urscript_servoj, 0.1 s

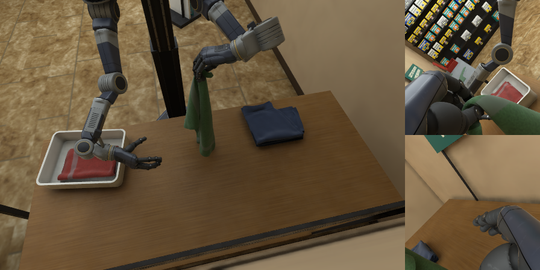R joints 9 57 26 26 52 -93 -23, 621 -119 312, -40 85 -34, 91 42 0, 96, tips 15 -12 123, 21 106 124, 4 106 125, -13 107 122, -28 101 104. L joints 23 81 -27 57 103 -114 -67, 520 119 561, 4 -37 -93, 36 87 -33, 0, tips 25 -57 120, 20 -74 125, 5 -44 124, -13 -56 122, -28 -58 109. Torso joints 760. Base. Camera 1041 16 1079, -50 9 -86, 20 98 -1
servoj([0.1540, 0.9936, 0.4511, 0.4517, 0.9014, -1.6292, -0.4097]) # right
rq_move(0) # right
set_thumb([0.015, -0.012, 0.123]) # right
set_index([0.021, 0.106, 0.124]) # right
set_middle([0.004, 0.106, 0.125]) # right
set_ring([-0.013, 0.107, 0.122]) # right
set_little([-0.028, 0.101, 0.104]) # right
servoj([0.3929, 1.4066, -0.4768, 1.0002, 1.7898, -1.9859, -1.1776]) # left
rq_move(255) # left
set_thumb([0.025, -0.057, 0.120]) # left
set_index([0.020, -0.074, 0.125]) # left
set_middle([0.005, -0.044, 0.124]) # left
set_ring([-0.013, -0.056, 0.122]) # left
set_little([-0.028, -0.058, 0.109]) # left
set_torso([0.760])
set_base([0.000, 0.000, 0.0000])

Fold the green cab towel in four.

servoj([0.1533, 0.9930, 0.4514, 0.4559, 0.9015, -1.6304, -0.4067]) # right
set_ring([-0.012, 0.106, 0.122]) # right
set_little([-0.029, 0.104, 0.102]) # right
servoj([0.3929, 1.4386, -0.5261, 0.9696, 1.8286, -1.9924, -1.2163]) # left
set_thumb([0.018, -0.067, 0.115]) # left
set_index([0.021, -0.066, 0.124]) # left
set_middle([0.005, -0.040, 0.122]) # left
set_ring([-0.013, -0.057, 0.122]) # left
set_torso([0.759])
set_base([0.000, 0.000, -0.0001])
